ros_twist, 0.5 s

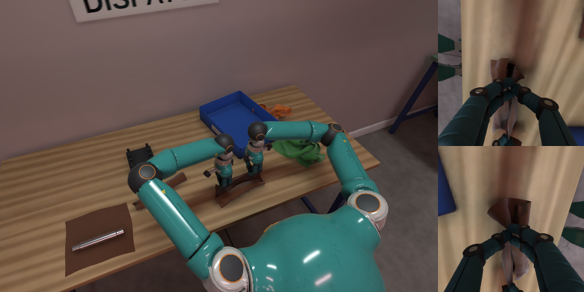R 464 -62 78, 0 0 -100, -99 -16 0, 0, tips 0 -8 146, 12 4 147, -12 4 147. L 447 79 82, -1 0 -100, 99 15 -1, 0, tips 0 9 147, 12 -3 148, -12 -2 148. Base. Camera -138 345 977, 64 -27 -72, -38 -93 1

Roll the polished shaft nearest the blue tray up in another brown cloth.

right_twist: {linear: {x: -0.013, y: 0.000, z: 0.001}, angular: {x: 0.00, y: 0.00, z: 0.00}}
right_gripper: {position: 0.000}
right_thumb: {thumb_x: 0.000, thumb_y: 0.000, thumb_z: 0.000}
right_index: {index_x: 0.000, index_y: 0.000, index_z: 0.000}
right_middle: {middle_x: 0.000, middle_y: 0.000, middle_z: 0.000}
left_twist: {linear: {x: -0.018, y: -0.002, z: 0.003}, angular: {x: 0.00, y: -0.01, z: 0.02}}
left_gripper: {position: 0.000}
left_thumb: {thumb_x: 0.000, thumb_y: 0.000, thumb_z: 0.000}
left_index: {index_x: 0.000, index_y: 0.000, index_z: 0.000}
left_middle: {middle_x: 0.000, middle_y: 0.000, middle_z: 0.000}
cmd_vel: {linear: {x: 0.000, y: 0.000}, angular: {z: 0.000}}
